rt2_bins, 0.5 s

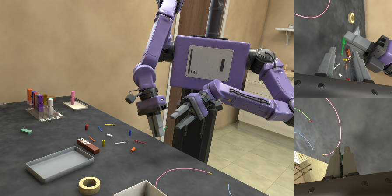R 513 -170 110, 31 38 -87, -36 -80 -48, 9. L 447 -111 140, 60 -63 -49, 10 -55 83, 34. Camera 1292 -124 445, -96 -12 -27, -15 98 10

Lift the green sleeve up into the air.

0 128 128 128 128 128 128 254 137 117 120 127 127 127 196
